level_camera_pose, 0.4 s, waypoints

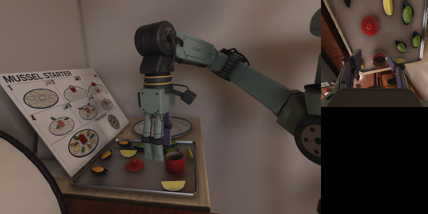R -8 198 398, 0 100 0, 42 0 91, 68. Base. Camera 270, -1 24 97, 100 5 0
R498549350500600500542500591068 B500500500

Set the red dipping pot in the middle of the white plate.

R506549351500600500542500591068
